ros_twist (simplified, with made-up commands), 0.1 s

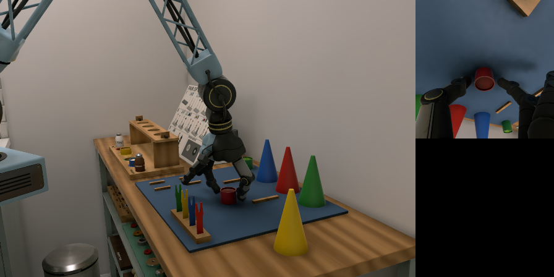R 555 -341 46, 21 5 -98, 1 100 5, 56, tips 0 -41 176, 30 125 157, 0 38 178, -30 123 159. Base. Camera -261 -901 411, 78 59 -22, 60 -80 -4

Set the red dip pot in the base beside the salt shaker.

twist: {linear: {x: 0.000, y: 0.000, z: 0.000}, angular: {x: 0.00, y: 0.00, z: 0.00}}
gripper: {position: 0.052}
thumb: {thumb_x: 0.000, thumb_y: 0.043, thumb_z: 0.002}
index: {index_x: 0.000, index_y: 0.000, index_z: 0.000}
middle: {middle_x: 0.000, middle_y: -0.032, middle_z: 0.000}
ring: {ring_x: 0.000, ring_y: 0.000, ring_z: 0.000}
cmd_vel: {linear: {x: 0.000, y: 0.000}, angular: {z: 0.00}}
